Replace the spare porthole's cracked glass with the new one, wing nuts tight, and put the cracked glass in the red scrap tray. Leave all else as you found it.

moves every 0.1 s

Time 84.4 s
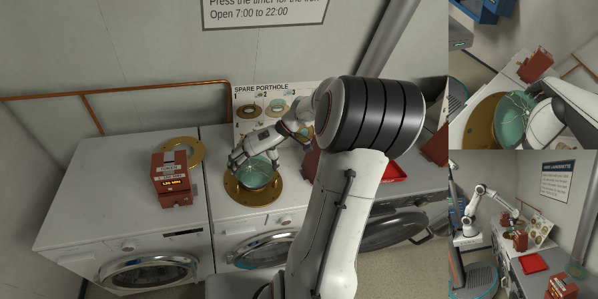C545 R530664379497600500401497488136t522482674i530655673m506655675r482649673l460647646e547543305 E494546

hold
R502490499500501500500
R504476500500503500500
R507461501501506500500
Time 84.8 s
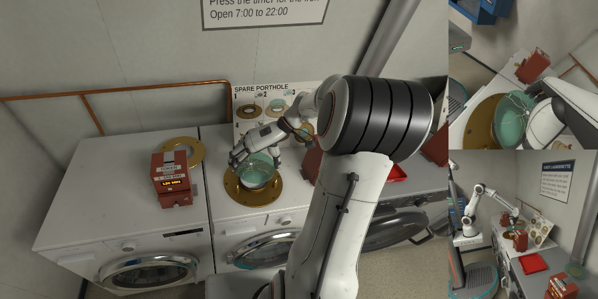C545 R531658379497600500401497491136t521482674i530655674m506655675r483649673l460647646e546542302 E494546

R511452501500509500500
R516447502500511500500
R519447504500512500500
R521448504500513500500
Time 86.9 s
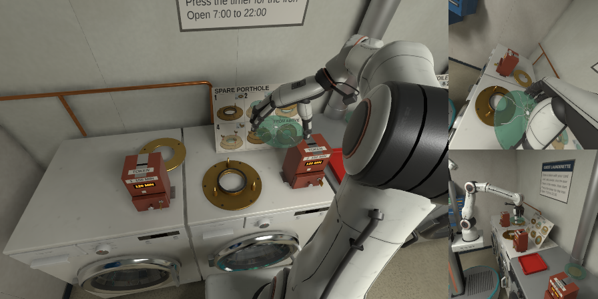C545 R548617383497600501402497522136t521481673i530654674m506654676r483648673l460647646e547535286 E494546

B502436500
B502433500
B502430500
B502432500
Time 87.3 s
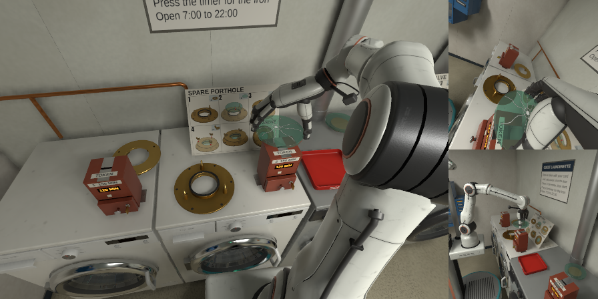C545 R547617383496600500402496522136t521481673i530654674m506654676r483648673l460647646e546536286 E494546

B503434501
B503438501
B502441500
B502448500
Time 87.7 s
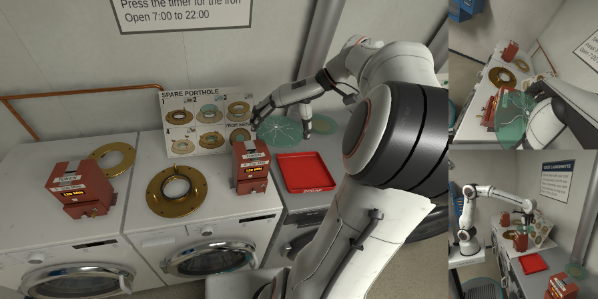C545 R547617383496600500402496522136t521481673i530654674m506654676r483648673l460647646e546536286 E494546

B502454500
B501462500
B501471500
R498497498501500499500 B501481500
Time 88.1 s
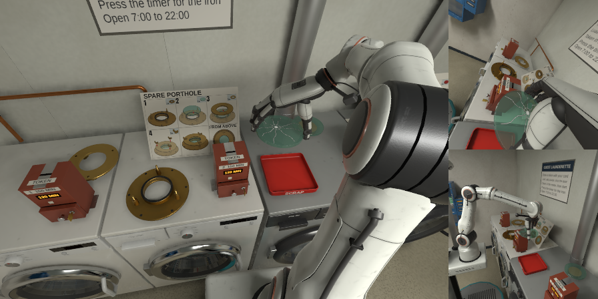C545 R547617383496600500402496522136t521481673i530654674m506654676r483648673l460647646e546536286 E494546

B500491500
hold
Rt499516503
hold
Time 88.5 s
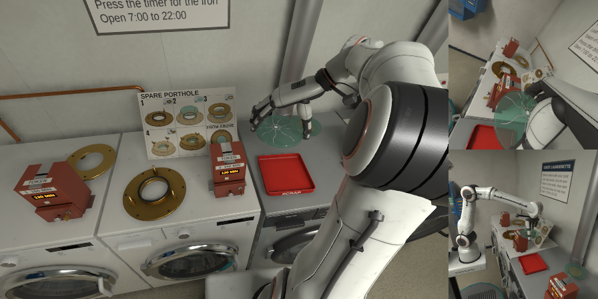C545 R547617383497600501402497522136t521481673i530654674m506654676r483648673l460647646e546535286 E494546

hold
R506509500500502500500
R511522501500505500500
R517535502500508500500
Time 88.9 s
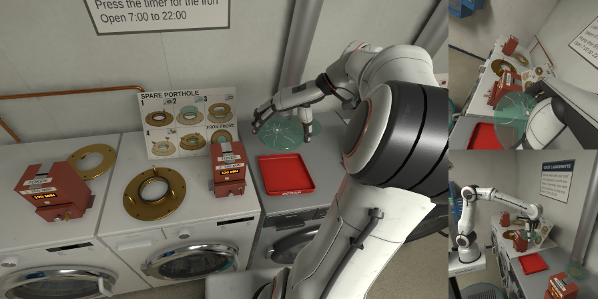C545 R550622384497600501403497525136t522481673i530654674m506654676r483648673l460647646e547536287 E494546

R519540503501510500500
R521545503501512500500
R520544503501513499500
R518544503501513499500
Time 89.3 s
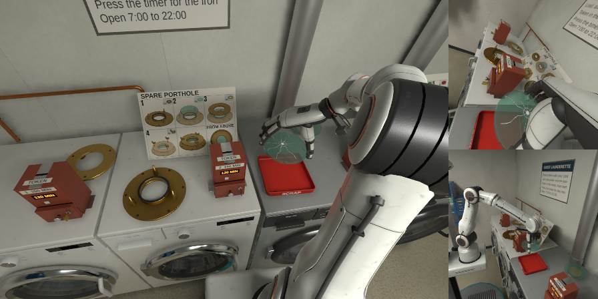C545 R558642386497600501409497541136t522481673i530654674m506654676r483648673l460647646e551538291 E494546

R517543503501512499500
R513537502501509499500
R509528500501506499500
R504514499
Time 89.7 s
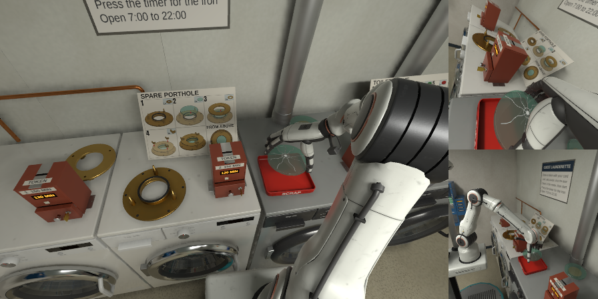C545 R564659387498600500416498554136t522481673i530654674m506654676r483648673l460647646e555540296 E494546

R501502499i497482505r501496501
hold
hold
hold
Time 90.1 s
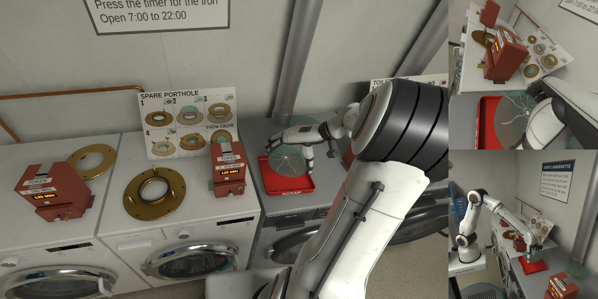C545 R564661387498600501416498554136t522481673i529654674m506654676r483648673l460647646e555540296 E494546

hold
hold
R499497499
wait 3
R499508500
R499519501500499500500t497517503i498482505
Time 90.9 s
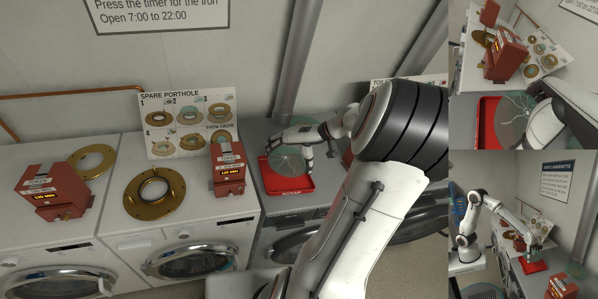C545 R564662387498600502416498554136t522481673i529654674m506654676r483648673l460647646e555541297 E494546

R499524501500498500500
R500522501501498500500
R500518500
R500515499
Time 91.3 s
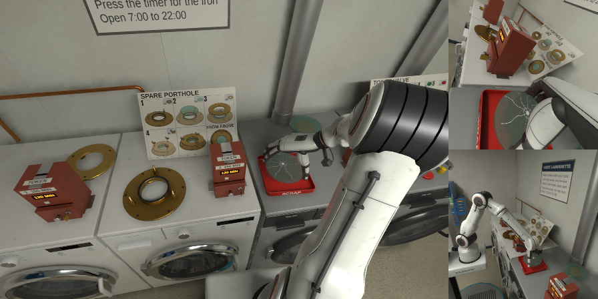C545 R563673388498600501415498552136t522481673i530654674m506654676r483648673l460647646e558544303 E494546

R500512499
R500511499
R500508499
R500506499
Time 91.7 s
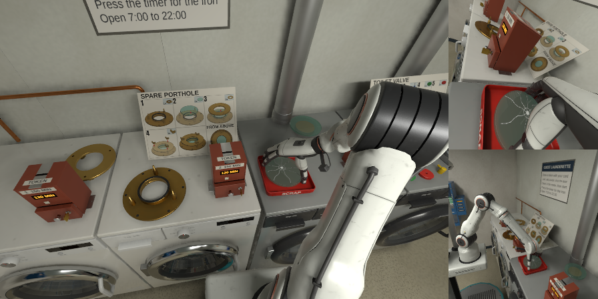C545 R564679388498600501415497552136t522481673i530654674m506654676r483648673l460647646e560546306 E494546

R500504499
R500503499
hold
R499500498
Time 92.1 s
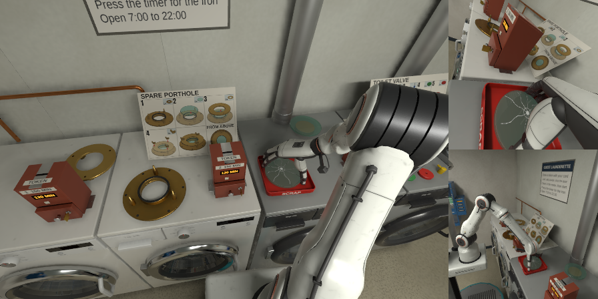C545 R564680388498600502415498552136t522481673i530654674m506654676r483648673l460647646e560547307 E494546

hold
hold
R500497499500500500500
hold
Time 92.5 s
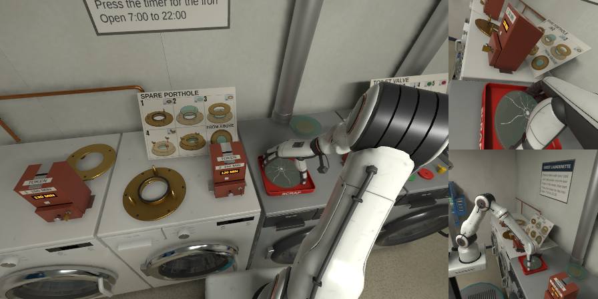C545 R564680388499600501415498552136t521481673i530654674m506654676r483648673l460647646e560547306 E494546

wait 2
R500500499t497514502i499484504m501492501
Rt499506501i500494502m501497500r500498500
R500499499t500499500i500501500m500501500r500501500
Rt500498499i499501499m500501499r500501500l500501499
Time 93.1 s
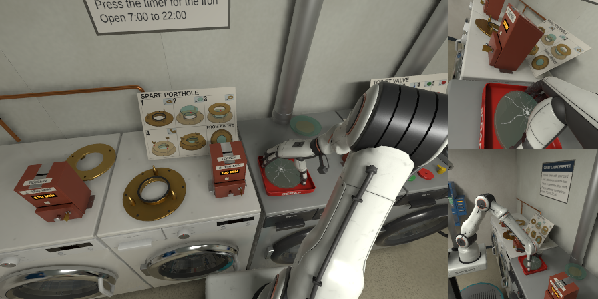C545 R564680388499600501415498552136t522480673i530655674m506655675r482649673l460647646e560547306 E494546

Rt500498499i499501499m500501499r500502500l500502498
Rt500498498i500503498m500502498r500502499l500503498
Rt500495496i500505497m500504497r500505497l500506496
Rt500494496m500505497r500509494l500509494
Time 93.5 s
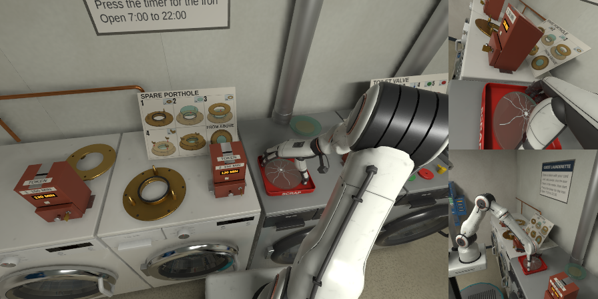C545 R564680388498600502415498552136t522476670i529659671m506659672r482653671l460652642e560547306 E494546

Rr500510494
hold
Rl500502499
Rr500502499
hold
R499500499
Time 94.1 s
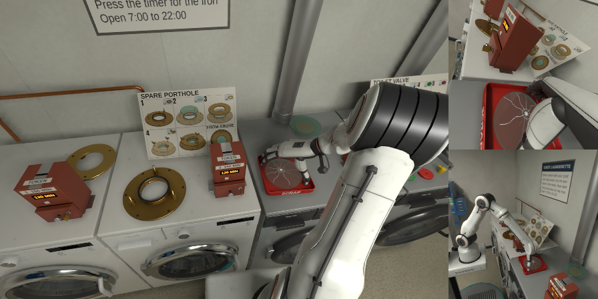C545 R564680388498600502415498552136t522473668i529661670m506661671r482662665l460659638e560547306 E494546

hold
R499498499500499501500
R500494499
R500487499500500500500
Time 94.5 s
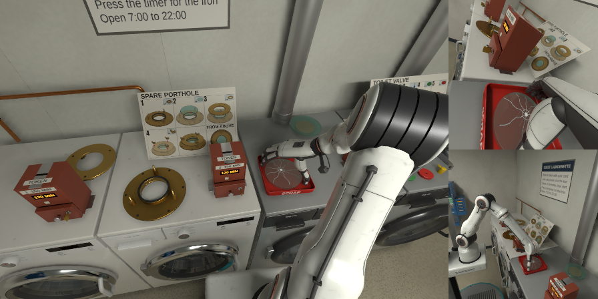C545 R563680388497600502414497552136t522473668i529661670m506661671r482662665l460659638e560547306 E494546

R500479499
R499471499
R500466500
R505471508500504500500
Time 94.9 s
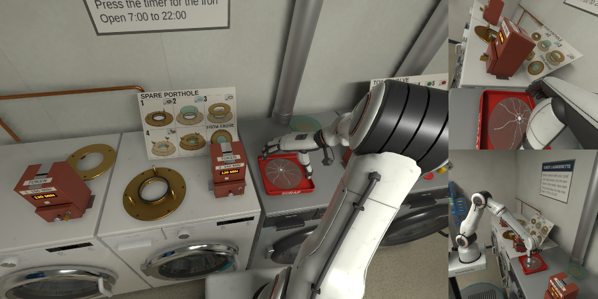C545 R563668388498600502415497552136t522473668i529661670m506661671r482662665l460658638e557543301 E494546

R511479518501509500500
R517487529503515500500
R522488538506521500500
R524490541507525500500
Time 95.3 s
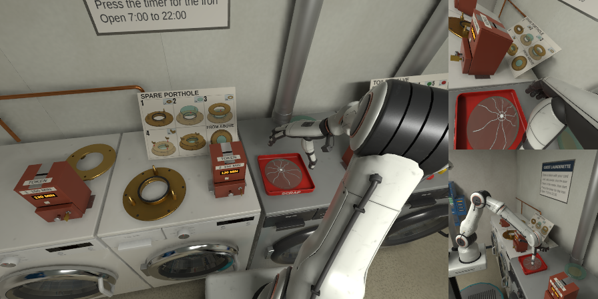C545 R570661400499600506428495569136t522473668i529661670m506661671r483662665l460658638e558543301 E494546

R525491542508528500500
R525493543509530500500
R524494542509532501500i501500500
R523496540506532502500r500499500
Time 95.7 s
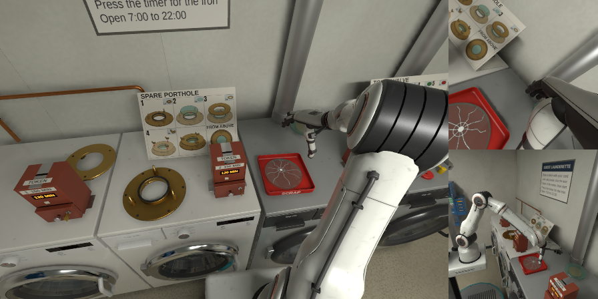C545 R581659420501599515464486592136t522473668i530661670m506661671r483662665l460659638e557544303 E494546

R523496540504531502500
R519497534502525502500
R512497523501517501500
R509497517501512500500
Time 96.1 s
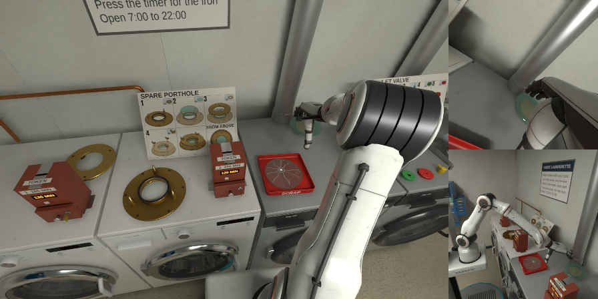C545 R589658433503599515501485599136t522473668i530661670m506661671r483661665l460659638e557547309 E494546

R508497515501511500500
R508498516500511501500
R508498516499511501500
R508498516499511501500
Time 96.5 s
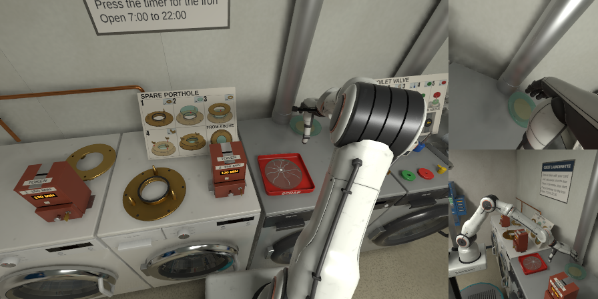C545 R593658440503599513518487597136t522473668i530661670m506661671r483661665l460659638e557550313 E494546

R507498516499510501500
R508499516498510500500
R509500515498510500500
R509499515498510501500
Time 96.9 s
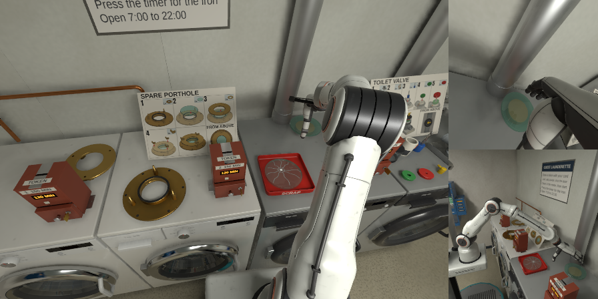C545 R597658448503600509533490594136t522473668i530661670m506661671r483661665l460658638e557555319 E494546

R510500519498511501500
R514502527497515501500
R518504532497517501500
R518506530497515500500
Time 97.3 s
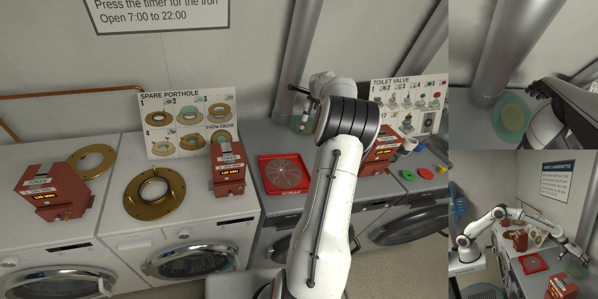C545 R603659458501600504553496585136t522473668i530661670m506661671r483661665l460658638e559567330 E494546

R516508527498513500500
R509506517500508499500
R503502506
hold
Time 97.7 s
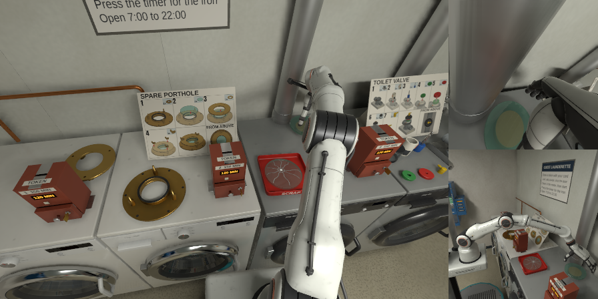C546 R607662466501600501563498578136t522473668i530661670m506661671r483661665l460658638e560580338 E494546

hold
hold
hold
R498510496t500497498i500504496m500504496r500505497l500504497
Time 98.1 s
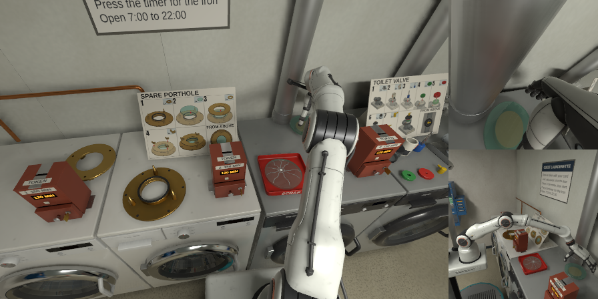C545 R607662466502600502563497578136t522473668i530661670m506661671r483661665l460658638e560580338 E494546

R496520494t500494496i500506495m500505495r500506496l500505495
R495524495t502494496
R496520496t500497498m500502499
R498518497
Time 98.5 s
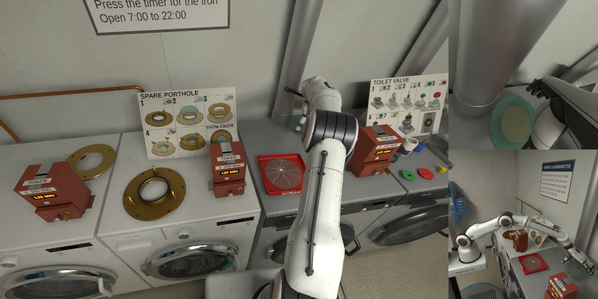C545 R605671464502600502563497578136t523466664i530666665m506666666r482667661l461660637e560580338 E494546

R500516498
R500512499t499500500
R500508499
R499504499
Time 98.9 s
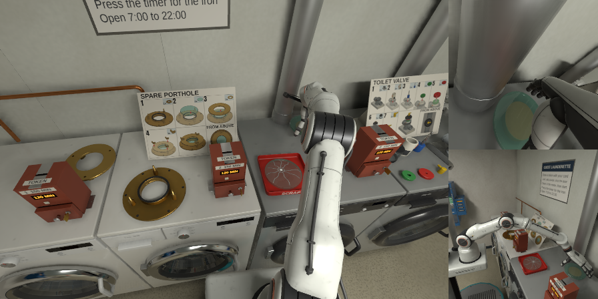C545 R605677464502600502563497578136t522467664i530666665m506667666r482667661l461660637e560582339 E494546

hold
hold
R500498499
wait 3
R500498499
hold
hold
